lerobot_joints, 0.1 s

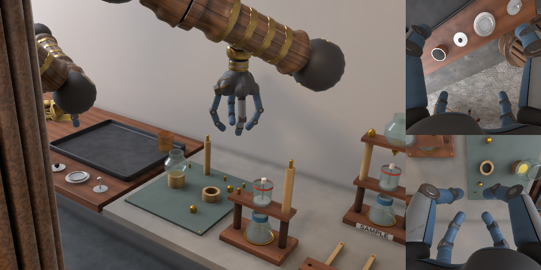R joints 60 65 -96 103 64 -90 15, 642 -314 1042, -1 0 -100, 87 49 -1, 60, tips 0 -40 179, 40 0 179, 0 40 178, -40 0 179. L joints -54 43 94 112 -44 -103 36, 560 332 995, 0 0 -100, 0 -100 0, 195, tips 0 110 179, 110 0 179, 0 -110 179, -110 0 179. Torso joints 564. Base. Camera -626 -664 1592, 86 31 -41, 35 -94 2
{"right_j1.pos": 60.1, "right_j2.pos": 64.8, "right_j3.pos": -96.2, "right_j4.pos": 102.6, "right_j5.pos": 64.0, "right_j6.pos": -90.3, "right_j7.pos": 14.5, "right_grip.pos": 31, "right_thumb_x.pos": 0.0, "right_thumb_y.pos": -39.5, "right_thumb_z.pos": 179.0, "right_index_x.pos": 39.6, "right_index_y.pos": -0.1, "right_index_z.pos": 179.3, "right_middle_x.pos": 0.4, "right_middle_y.pos": 39.9, "right_middle_z.pos": 178.4, "right_ring_x.pos": -39.9, "right_ring_y.pos": -0.3, "right_ring_z.pos": 179.2, "left_j1.pos": -54.1, "left_j2.pos": 42.8, "left_j3.pos": 93.7, "left_j4.pos": 112.0, "left_j5.pos": -44.1, "left_j6.pos": -103.4, "left_j7.pos": 36.2, "left_grip.pos": 100, "left_thumb_x.pos": 0.0, "left_thumb_y.pos": 109.7, "left_thumb_z.pos": 178.8, "left_index_x.pos": 109.8, "left_index_y.pos": 0.0, "left_index_z.pos": 178.8, "left_middle_x.pos": 0.0, "left_middle_y.pos": -109.8, "left_middle_z.pos": 178.8, "left_ring_x.pos": -109.8, "left_ring_y.pos": 0.0, "left_ring_z.pos": 178.8, "t1.pos": 564.0, "forward.pos": 0.0, "left.pos": 0.0, "turn_left.pos": 0.0}

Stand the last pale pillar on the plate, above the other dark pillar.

{"right_j1.pos": 53.3, "right_j2.pos": 63.9, "right_j3.pos": -94.9, "right_j4.pos": 96.4, "right_j5.pos": 63.1, "right_j6.pos": -88.3, "right_j7.pos": 15.2, "right_grip.pos": 31, "right_thumb_x.pos": 0.0, "right_thumb_y.pos": -39.4, "right_thumb_z.pos": 179.0, "right_index_x.pos": 39.7, "right_index_y.pos": -0.2, "right_index_z.pos": 179.2, "right_middle_x.pos": 0.4, "right_middle_y.pos": 40.7, "right_middle_z.pos": 178.9, "right_ring_x.pos": -40.0, "right_ring_y.pos": -0.3, "right_ring_z.pos": 179.2, "left_j1.pos": -54.1, "left_j2.pos": 42.8, "left_j3.pos": 93.7, "left_j4.pos": 112.0, "left_j5.pos": -44.1, "left_j6.pos": -103.4, "left_j7.pos": 36.2, "left_grip.pos": 100, "left_thumb_x.pos": 0.0, "left_thumb_y.pos": 109.7, "left_thumb_z.pos": 178.8, "left_index_x.pos": 109.8, "left_index_y.pos": 0.0, "left_index_z.pos": 178.8, "left_middle_x.pos": 0.0, "left_middle_y.pos": -109.8, "left_middle_z.pos": 178.8, "left_ring_x.pos": -109.8, "left_ring_y.pos": 0.0, "left_ring_z.pos": 178.8, "t1.pos": 564.3, "forward.pos": 0.0, "left.pos": 0.0, "turn_left.pos": 0.0}
